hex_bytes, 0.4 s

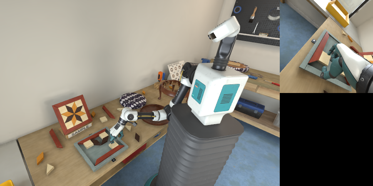R -109 831 770, 0 100 0, -71 0 -70, 30, tips 16 16 107, 16 78 108, 6 43 74, -10 40 66, -22 39 59. Base. Camera 884, 3 48 88, 100 -7 0

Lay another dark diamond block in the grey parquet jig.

8E641D7FB7F87F7881BEC8018238048007D97F58008007F28018007F47FF8007F4800800800
